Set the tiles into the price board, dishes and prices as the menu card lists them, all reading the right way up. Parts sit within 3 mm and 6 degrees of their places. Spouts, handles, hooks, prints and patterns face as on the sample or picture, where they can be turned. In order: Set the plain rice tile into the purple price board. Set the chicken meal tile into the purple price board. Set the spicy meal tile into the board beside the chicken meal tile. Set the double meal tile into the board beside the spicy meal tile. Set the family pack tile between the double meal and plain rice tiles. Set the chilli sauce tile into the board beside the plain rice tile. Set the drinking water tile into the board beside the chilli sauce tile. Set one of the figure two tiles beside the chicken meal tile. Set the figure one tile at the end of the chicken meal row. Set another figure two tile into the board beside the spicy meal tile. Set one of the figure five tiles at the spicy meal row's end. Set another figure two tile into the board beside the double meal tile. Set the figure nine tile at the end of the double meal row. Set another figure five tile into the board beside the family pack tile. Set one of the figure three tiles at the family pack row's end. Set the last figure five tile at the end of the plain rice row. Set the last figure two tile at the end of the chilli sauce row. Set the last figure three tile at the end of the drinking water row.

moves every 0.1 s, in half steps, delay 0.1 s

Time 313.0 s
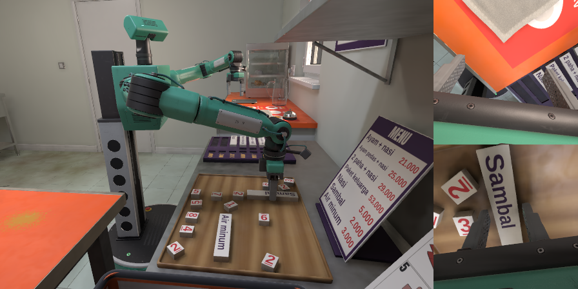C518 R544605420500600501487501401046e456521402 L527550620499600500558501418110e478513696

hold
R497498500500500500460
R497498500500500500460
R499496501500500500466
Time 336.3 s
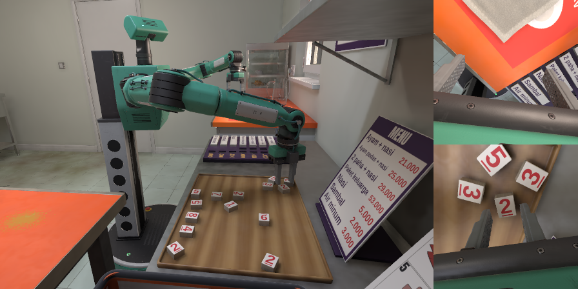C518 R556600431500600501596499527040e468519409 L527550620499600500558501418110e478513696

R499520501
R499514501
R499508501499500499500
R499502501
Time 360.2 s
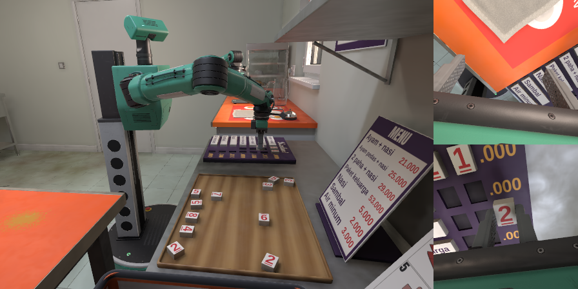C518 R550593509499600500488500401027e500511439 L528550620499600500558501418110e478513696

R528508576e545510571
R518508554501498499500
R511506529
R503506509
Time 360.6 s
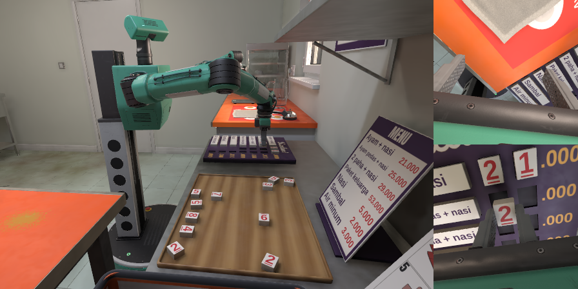C518 R555596525500600500490500401027e506513450 L528550620499600500558500418110e478513696

hold
hold
hold
hold
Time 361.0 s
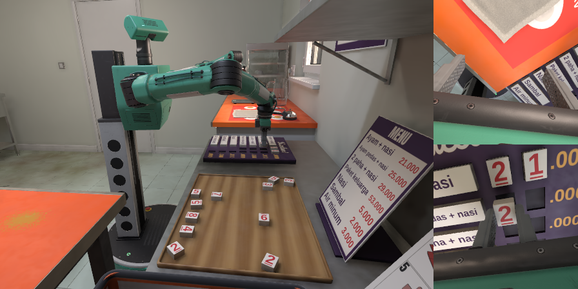C518 R556596525500600501490501401027e507513451 L527550620499600500558500418110e478513696

hold
hold
R497498497
R499498496
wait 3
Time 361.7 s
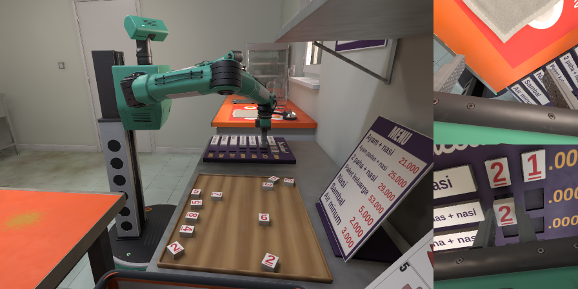C518 R556596525500600501490501401027e506513450 L527550620499600500558500418110e478513696

R497508500
R496518501
R497520500
R499518499
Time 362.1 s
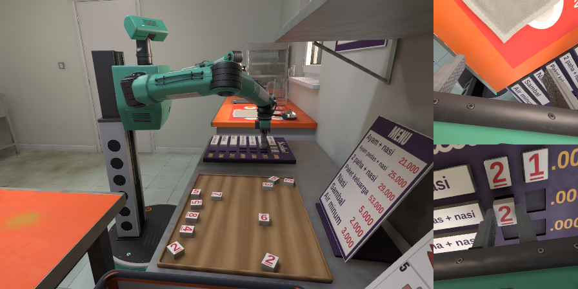C518 R556600525500600501490501401027e507515451 L528550620499600500558500418110e478513696

R499514499
R497510500
hold
hold
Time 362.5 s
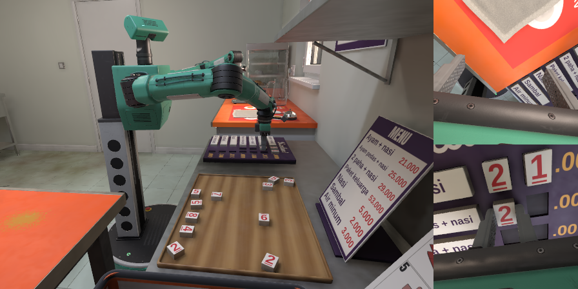C518 R556602525500600501490501401027e507516451 L527550620499600500558500418110e478513696

R499500499
hold
R499500499500500500510
R499500499500500500507
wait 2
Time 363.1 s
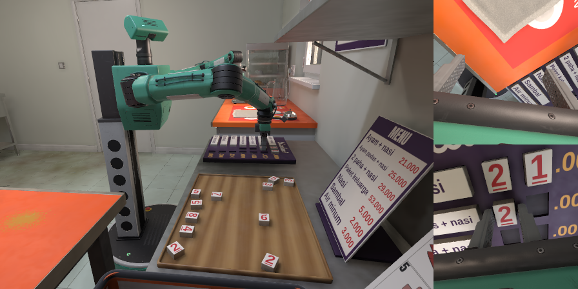C518 R556602525500600501490501401034e507516451 L527550620499600500558500418110e478513696

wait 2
R497492500
R497484500
R499476499
R499470496e497484500
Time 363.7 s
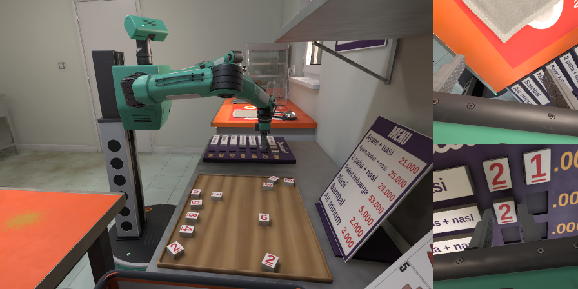C518 R556599525500600501490501401034e507515450 L528550620499600500558500418110e478513696

R498470480500498500500e490482487
R495472460500492500500e482490470
R493482429500482500500e470498448
R493490402500472500500e459502434
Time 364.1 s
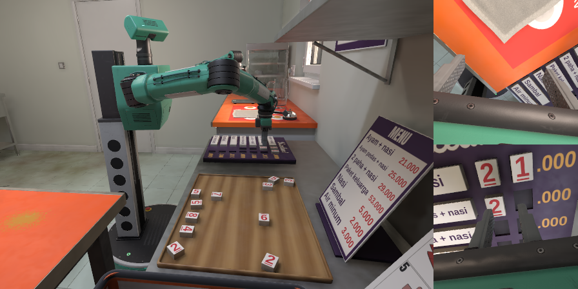C518 R555594516500600501497501400034e502512443 L528550620499600500558500418110e478513696

R492496384500466500500e450502426
R491498374500460500500
R489498370500458500500
R490498367500458500500e438514432
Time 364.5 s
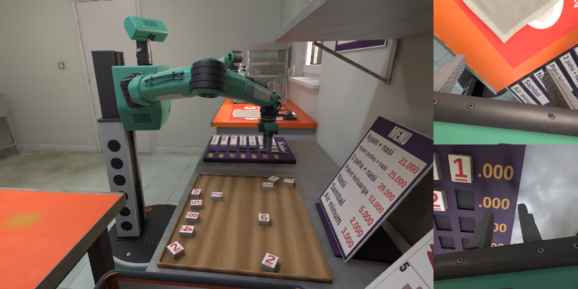C518 R554594490500600501525501403034e489514426 L527550620499600500558500418110e478513696

R489500370497458500500e438508440
R491502371497458500500e438512446
R491504377500458500500e442516453
R492506387500460500500e451516463
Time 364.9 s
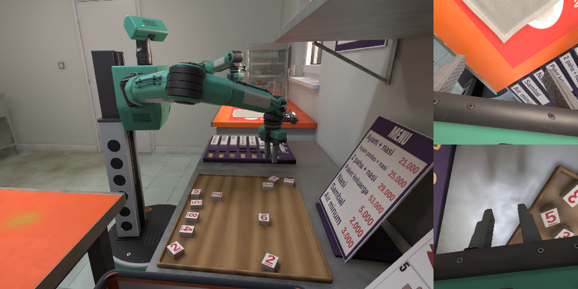C518 R552595462500600501554501416034e475516413 L527550620499600500558500418110e478513696

R493506411497470500500e467512476
R493506438497478500500e478508485
R497504467
R499502487500496500500
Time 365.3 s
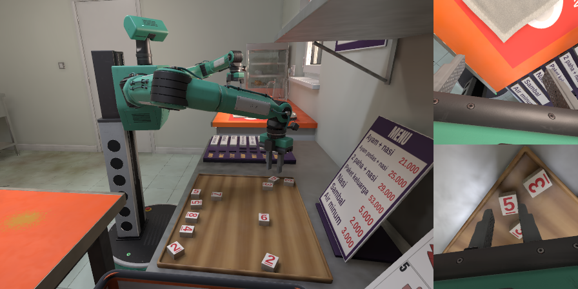C518 R551596447500600501567500426034e468518409 L527549620499600500558500418110e478513696

R499500499
hold
hold
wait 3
R498496504
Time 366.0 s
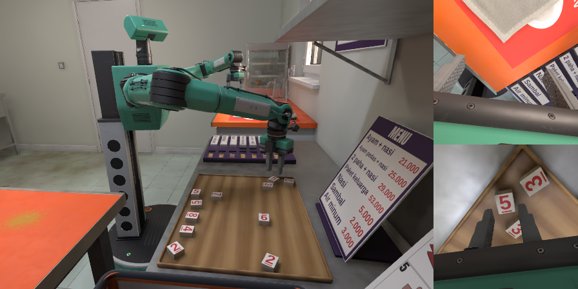C518 R551597446500600501568500427034e468518409 L527550620499600500558501418110e478513696

hold
hold
hold
R497510500
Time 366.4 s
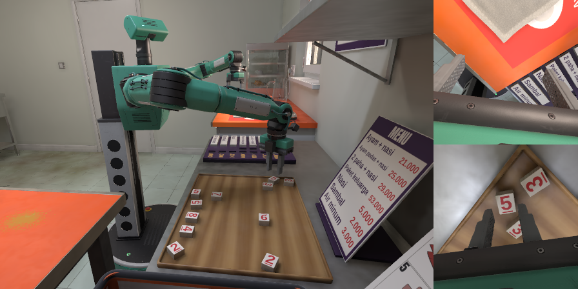C518 R551596447500600501568500427034e468518409 L527550620499600500558500418110e478513696

R497524500
R499528501
R499526501
R499520501
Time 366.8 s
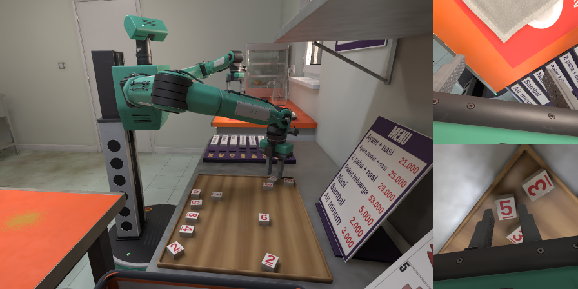C518 R551602447500600501568500427034e469520409 L528550620499600500558501418110e478513696

R497514500
R500508500
hold
R499500501
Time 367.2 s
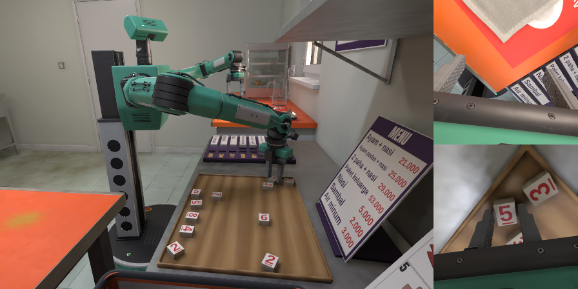C518 R551605447500600501568500427034e470521409 L527550620499600500558500418110e478513696

R497498500500500500466
R497498500
hold
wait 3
R499488501
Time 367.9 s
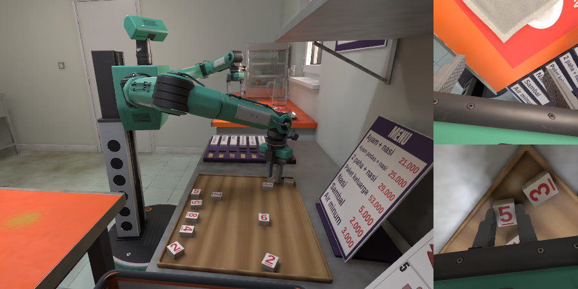C518 R551605447500600501568500427027e470521409 L527550620499600500558501418110e478513696

R499478501
R497464503e497484500
R497456506
R500456517500502500500
